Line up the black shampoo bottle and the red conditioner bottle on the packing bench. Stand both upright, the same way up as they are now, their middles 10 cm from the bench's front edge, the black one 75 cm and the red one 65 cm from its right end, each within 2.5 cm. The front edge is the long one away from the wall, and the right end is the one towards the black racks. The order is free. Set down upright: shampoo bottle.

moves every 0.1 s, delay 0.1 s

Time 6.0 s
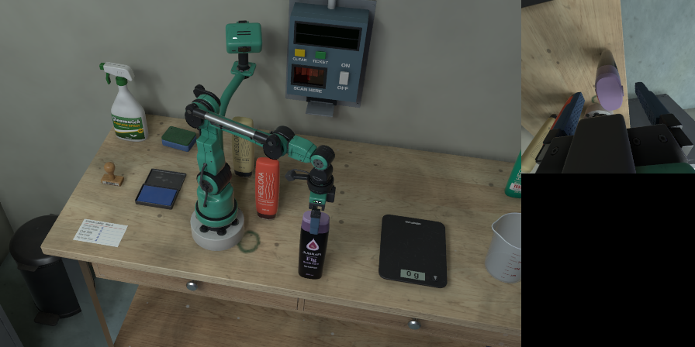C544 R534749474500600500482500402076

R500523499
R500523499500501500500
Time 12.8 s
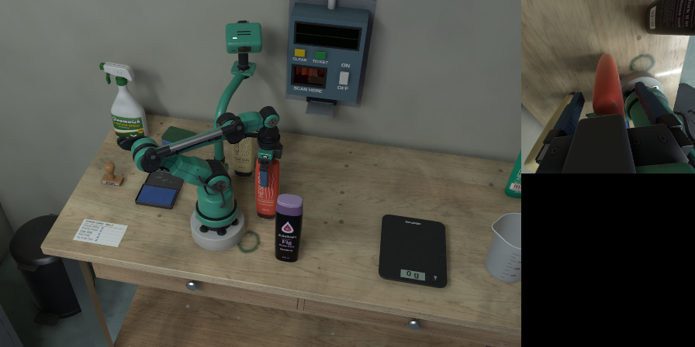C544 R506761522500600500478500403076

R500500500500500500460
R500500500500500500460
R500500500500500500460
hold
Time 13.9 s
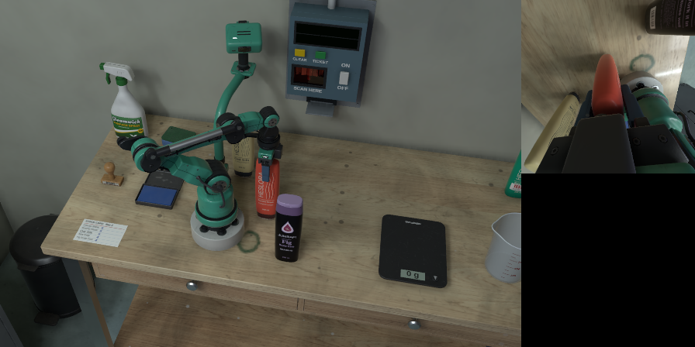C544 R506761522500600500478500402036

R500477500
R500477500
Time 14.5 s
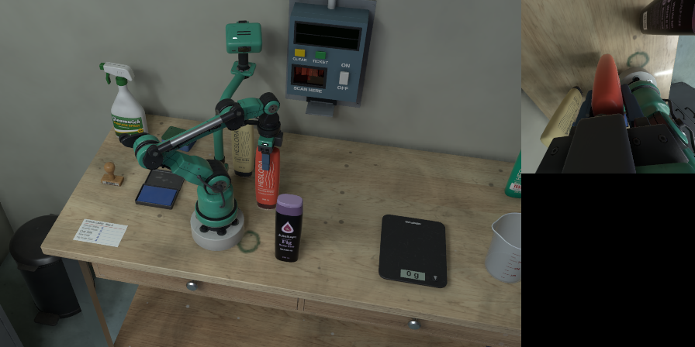C544 R506751522500600500478500402036

R508499492
R517499484
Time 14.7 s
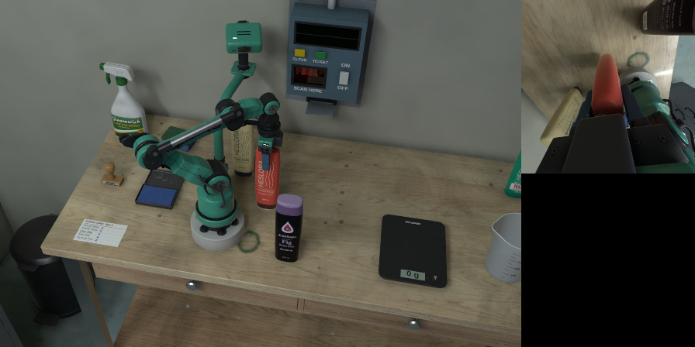C544 R506751522500600500478500402036

R528499478
R537499477
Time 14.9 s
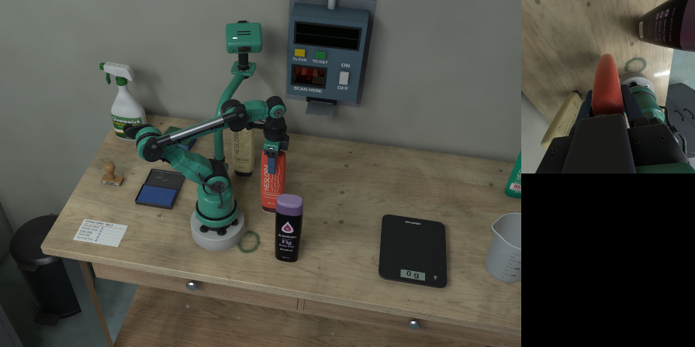C544 R511751518500600500478500403036

R544499478
R547499479
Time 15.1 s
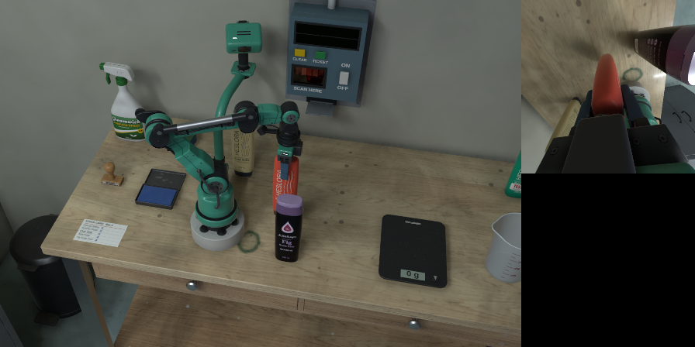C544 R520751513499600500478500403036

R547499476
R543499473
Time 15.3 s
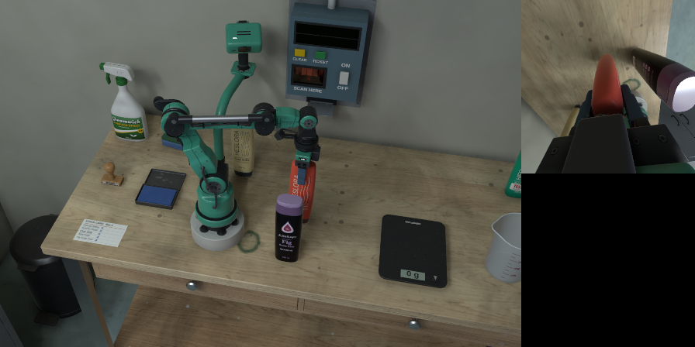C544 R530751509499600500478500403036

R536500465
R526501459
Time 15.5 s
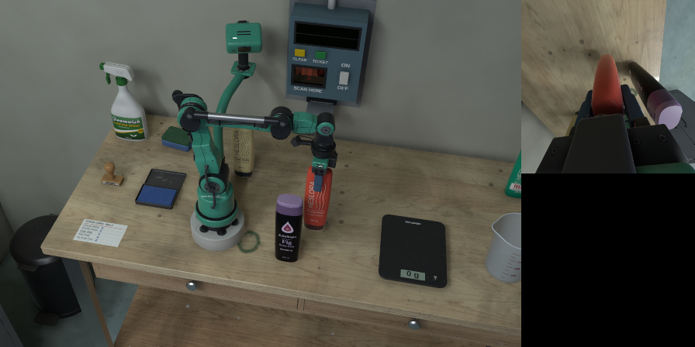C544 R539751502499600500478500402036

R513505456
R503511456
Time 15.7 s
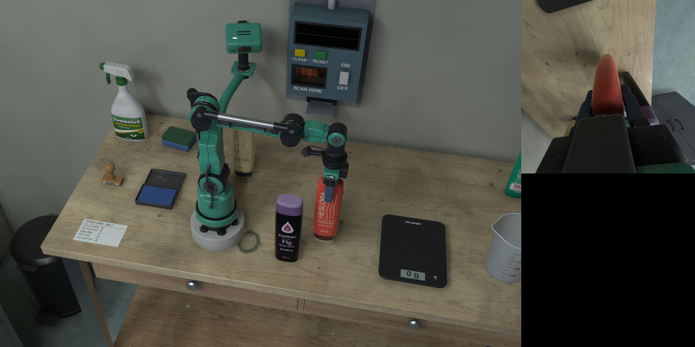C544 R544752493500600500478500403036

R498516469
R498518484
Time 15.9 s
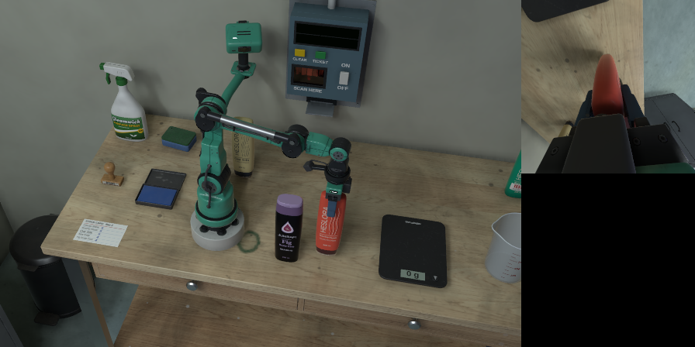C544 R544755484500600500478500403036

R499516494
R500511499
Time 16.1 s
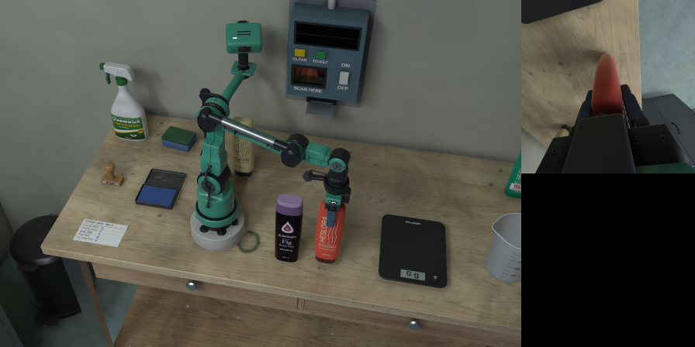C544 R544759482500600500478500403036

R500506500
hold
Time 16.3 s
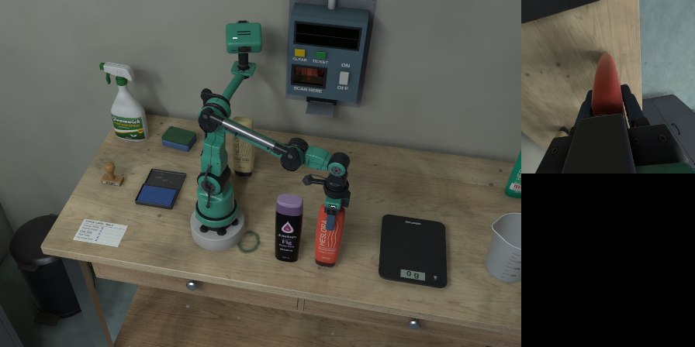C544 R544761482500600500478500402036

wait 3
R500501500500500500540
hold
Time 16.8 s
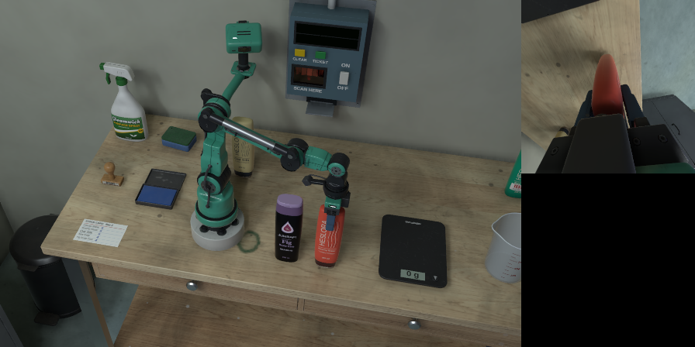C544 R544761482500600500478500402036

hold
hold
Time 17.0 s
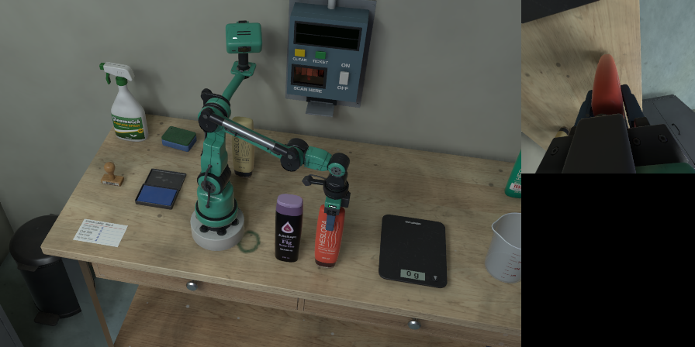C544 R544761482500600500478500402046

hold
hold
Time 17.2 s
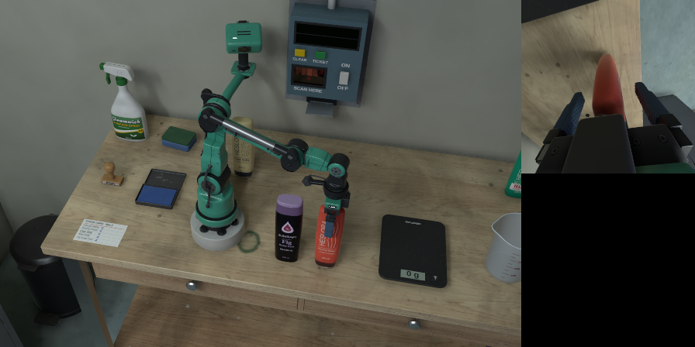C544 R544761482500600500478500402076

R500494500
R500484500
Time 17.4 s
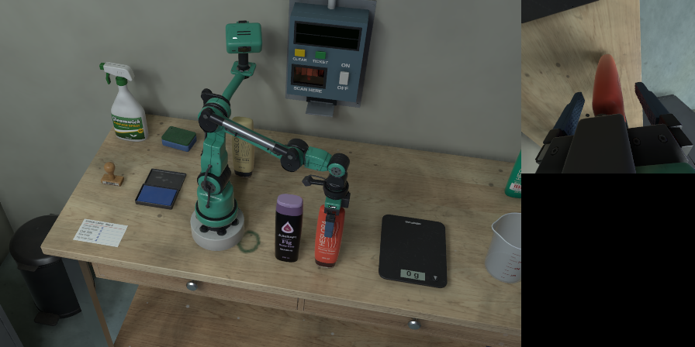C544 R544761482500600500478500402076

R500473500
R500462500
